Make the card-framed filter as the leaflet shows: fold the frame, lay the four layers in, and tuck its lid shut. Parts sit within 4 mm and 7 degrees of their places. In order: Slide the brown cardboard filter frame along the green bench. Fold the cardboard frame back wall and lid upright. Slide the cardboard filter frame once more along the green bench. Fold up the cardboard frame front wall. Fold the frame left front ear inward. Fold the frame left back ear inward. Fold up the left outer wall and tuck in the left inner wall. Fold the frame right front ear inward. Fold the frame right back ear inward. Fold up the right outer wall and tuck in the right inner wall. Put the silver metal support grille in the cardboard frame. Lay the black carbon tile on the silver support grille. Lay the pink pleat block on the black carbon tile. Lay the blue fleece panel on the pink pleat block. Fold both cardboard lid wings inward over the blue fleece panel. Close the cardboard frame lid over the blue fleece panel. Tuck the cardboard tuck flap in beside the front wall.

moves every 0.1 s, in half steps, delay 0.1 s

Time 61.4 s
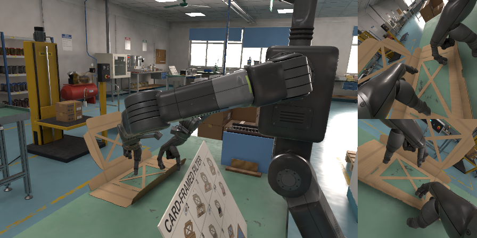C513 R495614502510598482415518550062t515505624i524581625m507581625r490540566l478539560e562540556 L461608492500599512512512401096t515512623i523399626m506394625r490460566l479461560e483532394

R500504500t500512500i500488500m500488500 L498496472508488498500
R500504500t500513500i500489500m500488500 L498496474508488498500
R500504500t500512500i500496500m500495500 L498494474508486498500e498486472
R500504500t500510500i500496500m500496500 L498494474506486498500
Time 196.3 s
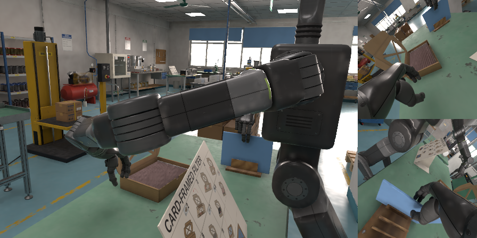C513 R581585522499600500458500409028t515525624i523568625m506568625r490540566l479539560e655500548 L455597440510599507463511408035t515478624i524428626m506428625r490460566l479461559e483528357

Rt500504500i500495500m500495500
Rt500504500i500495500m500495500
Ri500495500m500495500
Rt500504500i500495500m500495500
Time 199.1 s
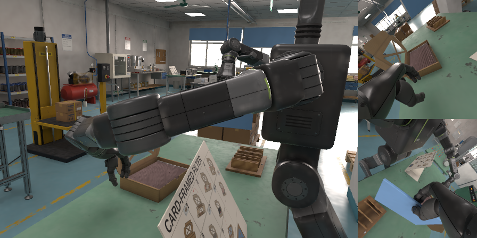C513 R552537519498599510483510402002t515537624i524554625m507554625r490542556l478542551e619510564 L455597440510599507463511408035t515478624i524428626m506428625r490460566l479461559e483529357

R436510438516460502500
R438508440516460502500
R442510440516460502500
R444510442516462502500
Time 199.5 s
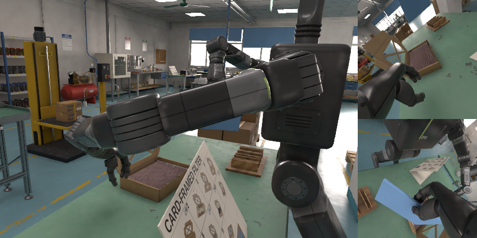C513 R539539508493598520509520402002t515537624i524554625m507554626r490542556l478542551e592511563 L455597440510599507463511408035t515478624i524428626m506428625r490460566l479461559e483528357

R446512446516462502500
R446514446516462502500
R448520450518462504500e402496460
R450526452518464508500e414496458
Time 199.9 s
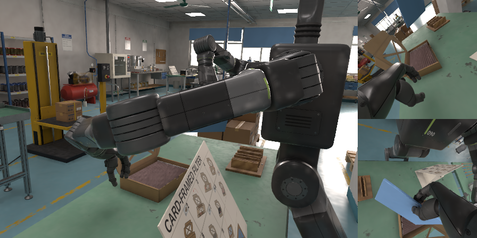C513 R529541499487596526530529409002t515537624i524554625m507554625r490542556l478542551e575512558 L455597439510599507463511408035t515478624i524428626m506428625r490460566l479461559e483528357

R454534456520468510500e426500458
R456542458520468514500
R460554464522470516500
R462560468524472518500
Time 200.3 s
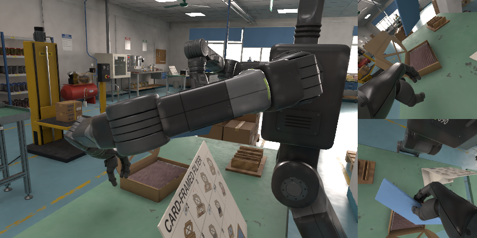C513 R518549489473589536549545425002t515537624i524554625m507554625r490542556l478542551e557513548 L455597439510599508463511408035t515478624i524428626m506428625r490460566l479461559e483528357

R464568472524476522500
R466578474524476524500
R468584480524478526500
R466588484524476526500
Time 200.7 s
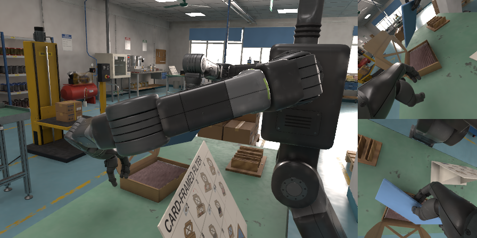C513 R510561485457579543553561440002t515537624i524554625m507554625r490542556l478542551e551516543 L455597439510599508463511408035t515478624i524428626m506428625r490460566l479461559e483528357

R466592486524476528500
R464594490526478528500
R462596494526478528500
R464590498524478524500
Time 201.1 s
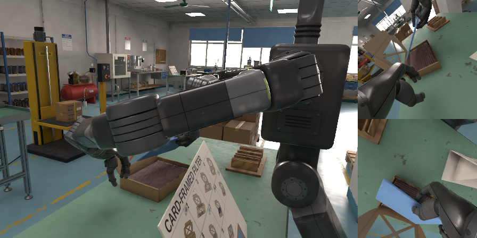C513 R502578482437562547548578460002t515537624i524554625m507554625r490542556l478542551e547524537 L455597439510599508463511408035t515478624i524428626m506428625r490460566l479461559e483528357

R478560500514484516500
R492524500
hold
hold
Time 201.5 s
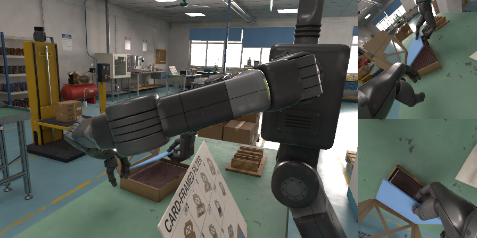C513 R496590481426549546542587474002t515537624i524554625m507554625r490542556l478542551e545529533 L455597439510599508463511408035t515478624i524428626m506428625r490460566l479461559e483528357

hold
hold
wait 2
R506498504
hold
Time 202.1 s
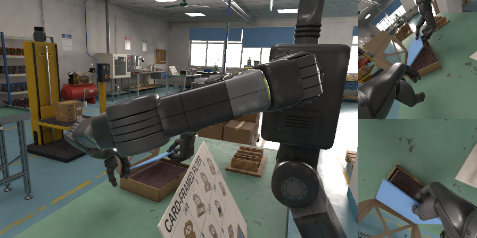C513 R496590481426550546542587474002t515537624i524554625m507554625r490542556l478542551e545529533 L455597439510599508463511408035t515478624i524428626m506428625r490460566l479461559e483528357

hold
hold
R496512504500498500500
R490526506500494500500
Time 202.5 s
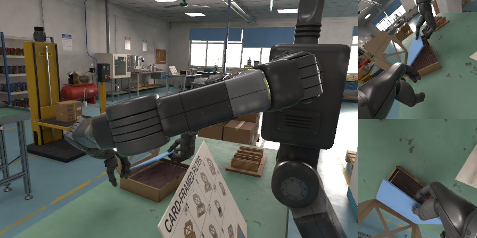C513 R496591482426550545542587474002t515537624i524554625m507554625r490542556l478542551e545530533 L455597439510599508463511408035t515478624i524428626m506428625r490460566l479461559e483528357

R490534508
R494530506t501509497i499496498m499495497r500501500
R500520504t500503499i500499499m500498499
Rt500499500i500501500m500501500r500499500
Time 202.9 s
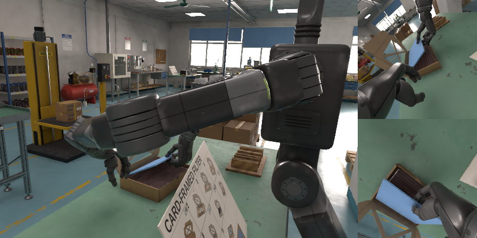C513 R494596483425550544543587475003t515536624i524554625m506554625r490543556l478542551e546532533 L455597439510599508463511408035t515478624i524428626m506428625r490460566l479461559e483528357

Rt500499500i500501500m500501500r500499500
Rt500498500i500502500m500502500
Rt500498500i500503500m500502500
Rt500495500i500506500m500507500r500500501l500499501
Rt500495500i500507500m500509500r500498503
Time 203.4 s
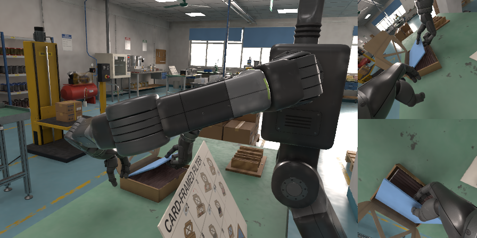C513 R494597483425550544543587475009t515533624i524558625m507557626r490542556l478542551e546532533 L455597439510599508463511408035t515478624i524428626m506428625r490460566l479461559e483528357

Rr500499506l500499504
Rm500503500r500499504l501499503
R502496500498500498500i500501501r500500503l501499506
R510492496496500492500r500500502
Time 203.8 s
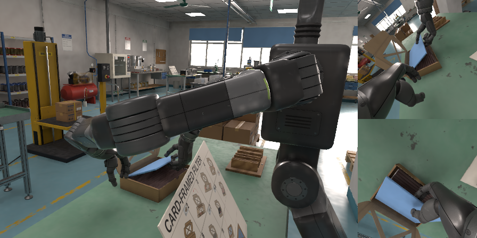C513 R494597483425550544543586475021t515529624i524564625m507565626r490540561l478540555e546532533 L455597439510599508463511408035t515478624i524428626m506428625r490460566l479461559e483528357

R516486492492500488500r500500502l500499504
R522482488490500486500r500500502l500500502e498484504
R524480488490500484500r500500502
R528478486490500484500r500500502
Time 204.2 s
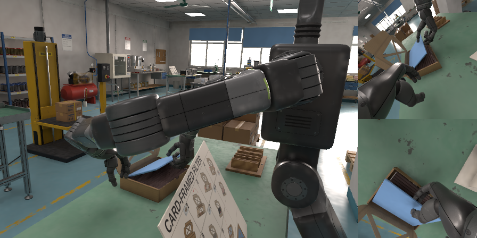C513 R498594480430559540551581470021t515529624i524565626m507565626r490540564l478539559e546530534 L455597439510599508463511408035t515478624i524428626m506428625r490460566l479461559e483528357

R530478484490500482500t500498500i500502499m500502499r500500502
R540478488488504482500t500493500i500507499m500507499
R550478494486506484500m500507500
R562484514482514484500
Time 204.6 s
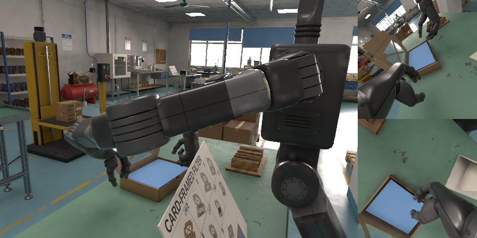C513 R505591478438570537559572463032t515524624i524570625m507571625r490540566l478539559e547529536 L455597439510599508463511408035t515478624i524428626m506428625r490460566l479461559e483528357

R568490532478520482500
R568494548476524482500
R562492554474524482500
R550488560472524486500
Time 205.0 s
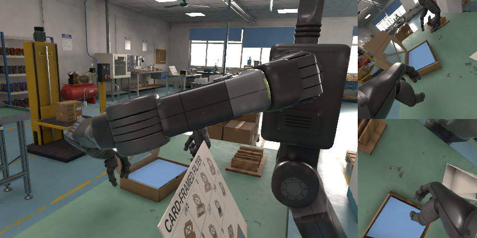C513 R518590485452582533560557444035t515522624i524571625m507572625r490540566l478539559e560529547 L455597439510599508463511408035t515478624i524428626m506428625r490460566l479461559e483528357

R538484566470524490500
R524480576470522494500
R512476582468520498500
R500472586466520500500
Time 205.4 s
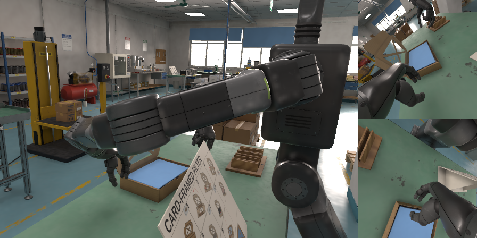C513 R524586499461589521553541426035t515522624i524572625m507572625r490540566l478539559e581527558 L455597439510599508463511408035t515478624i524428626m506428625r490460566l479461559e483528357

R494472586466520502500
R488474582468520506500
R482480576470520508500
R474484570470522510500
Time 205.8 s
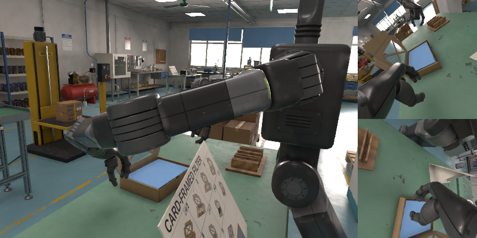C513 R522582513460591508543526413035t515522624i524571625m507572625r490540566l478539559e594524562 L455597440510599508463511408035t515478624i524428626m506428625r490460566l479461559e483528357

R468488564470522512500
R462490558472522516500
R458494552476522518500
R452496548476524520500e508506500
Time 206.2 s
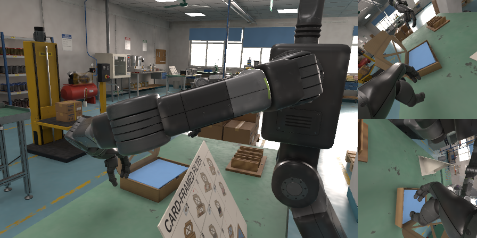C513 R514580526452587495526509404035t515522624i524571625m507572625r490540566l478539559e602525563 L455597440510599507463511408035t515478624i524428626m506428625r490460566l479461559e483528357

R452498544478524520500e502510498
R468498530486516514500
hold
R498498500
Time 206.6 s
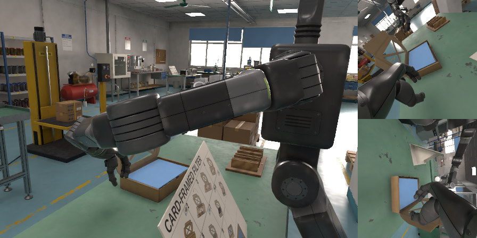C513 R506580532443582492514500401035t515522624i524571625m507572625r490540566l478539559e603527562 L455597440510599507463511408035t515478624i524428626m506428625r490460566l479461559e483528357

hold
hold
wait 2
R502498494
R502498492
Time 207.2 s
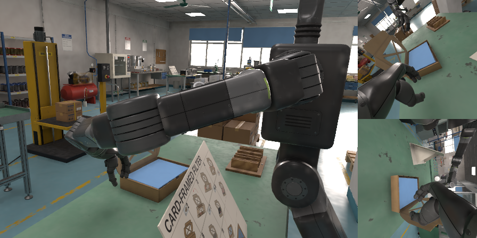C513 R506580532443582492514501401035t515522624i524571625m507572625r490540566l478539559e602527562 L455597440510599507463511408035t515478624i524428626m506428625r490460566l479461559e483528357

hold
hold
hold
Lt503499500i500497500
Lt526486498i501481500m500490503r500500502l500500501
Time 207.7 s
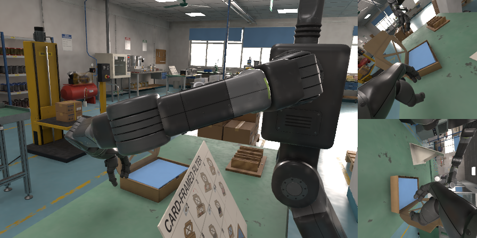C513 R506580531443582492514501401035t515522624i524571625m507572625r490540566l478539559e603527562 L455597440510599507463511408036t515478624i524427626m506428625r490460566l479461559e483528357

Lt547466487i502458493m500467503r499495528l500502511
Lt548447470i503441478m499435489r495458553l493483538
Lt523439458i501455477m498435477r493405533l484441540
Lt493448461m498457476r494403500l480419512
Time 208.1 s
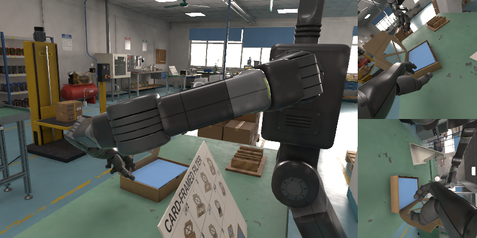C513 R506580531443582492514501401035t515522624i524571625m507572625r490540566l478539559e603527562 L455597440510599507463511408045t572426596i526368608m506365618r485416621l473442599e483528357

Lt484470477i500492493l485439490
Lt491490493i501495496m500500499r500489492l495477487
Lt497503505i501504504m500519513r501508506l499494495
Lt495512514i502514511m500574519r503551520l503515510
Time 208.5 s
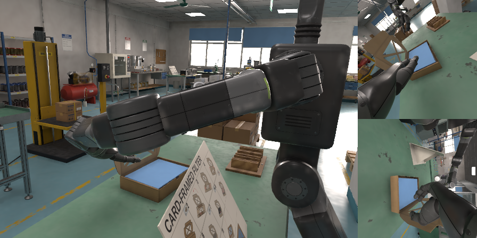C513 R506580531443582492514501401035t515522624i524571625m507572625r490540566l478539559e603527562 L455597440510599507463511408026t558399577i527360602m505356610r483363605l458383590e483528357

Lt486517516i502526518m501603482r506591495l512559510
Lt478518513i502519512m501583447r506587455l518579479
Lt481510505i501512507m501535446r502547441l514557455
Lt490508503i500508504r501510460l509520460
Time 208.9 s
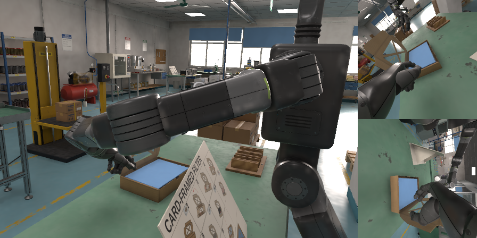C513 R506580531443582492514501401035t515522624i524571625m507572625r490540566l478539559e603527562 L455597440510599507463511408000t536418594i529385619m506461575r489463574l476462575e483528357

Lt497502499m500500493l503501481
Lt500503501m500499495r500500495l501499493
L510500514500496500500t500502500
L532504544500490502500
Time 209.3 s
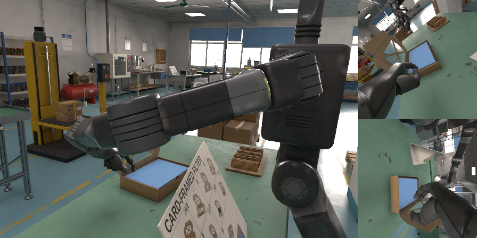C513 R506580531443582492514501401035t515522624i524571625m507572625r490540566l478539559e603527562 L455597440510599508464511407000t533421595i529390622m505460565r490462559l478462555e483528357

L552508572500484504500m500500499
L560508584500482506500
L558506588500480506500
L558506588500480506500e486486546
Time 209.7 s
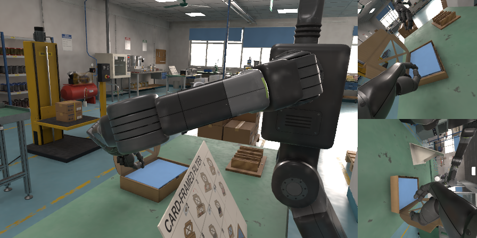C513 R506580531443582492514501401035t515522624i524571625m507572625r490540566l478539559e603527562 L464599453507599508473509404000t533422595i529390622m505460564r490462558l478462555e483529360

L558508586500480506500e484480556
L558512584500482506500e484476566
L550524570500484504500
L534548546502490504500
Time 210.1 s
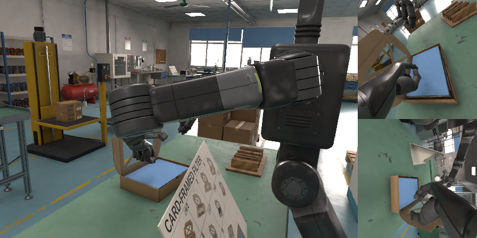C513 R506580531443582492514501401035t515522624i524571625m507572625r490540566l478539559e602527562 L476602472502600508486508401000t533422595i529390622m505460564r490462558l478462555e479525374

L518560520502494502500
L508554504
L502536498
L500524498
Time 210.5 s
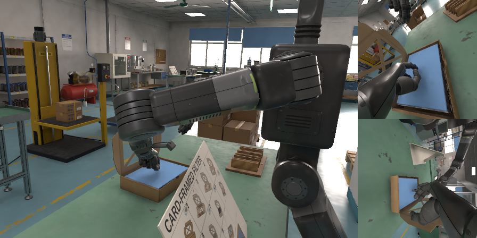C513 R506580531443582492514501401035t515522624i524571625m507572625r490540566l478539559e602527562 L478612475501600508489508401000t533422595i529390622m505460564r490462558l478462555e480531378

L502516498
L500508498
hold
R500498498 L500504494
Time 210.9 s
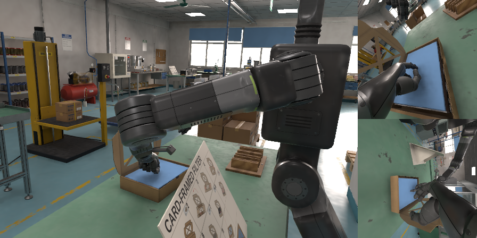C513 R506580531443582492514501401035t515522624i524571625m507572625r490540566l478539559e603527562 L478614475501600509489509401000t533422595i529390621m505460564r490462558l478462555e481533379

L500504492
L500502490
Li499501500
hold
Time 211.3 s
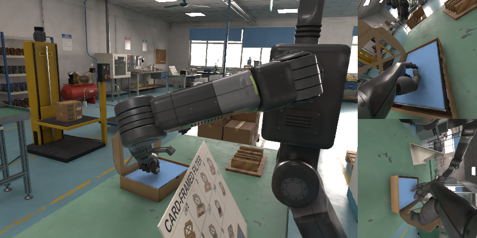C513 R506580531443582492514501401035t515522624i524571625m507572625r490540566l478539559e602527562 L478614474501600510489510401000t533422595i529388621m505460564r490462558l478462555e481533378

L500502494i499503501
hold
Li500504502
hold
Li500505502
hold
L500496494i499505502
L500492494i499505502
L500486494i499505502e494482504
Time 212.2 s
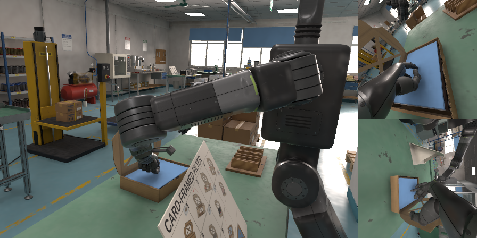C513 R506580531443582492514501401035t515522624i524571625m507572625r490540566l478539559e602527562 L478614474501600509489509401000t533422595i529391622m505460564r490462558l478462555e481532377

L500480496
L496458492500502500500i500501500
L490434482500504500500i501498499
L478432462500508498500i501497499
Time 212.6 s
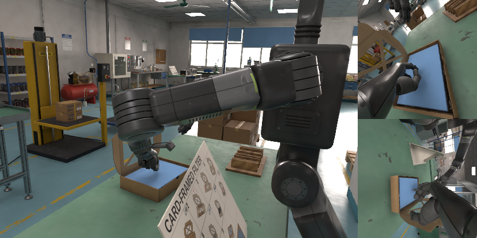C513 R506580531443582492514501401035t515522624i524571625m507572625r490540566l478539559e602527562 L477609473501600509488509401000t533422595i528394623m505460564r490462558l478462555e480529377

L466450444500512496500
L454472424500516494500i500498499
L444484414500518494500e512512448
L442488408500520494500
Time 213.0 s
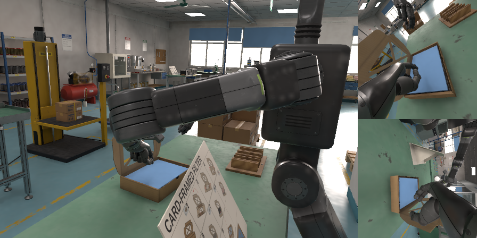C513 R506580531443582492514501401035t515522624i524571625m507572625r490540566l478539559e602527562 L470600462504600508480509402000t533422595i529391621m505460564r490462558l478462555e481527367

L442488408500520494500
L442488410500520494500
L444490412498520494500
L462492440500514496500
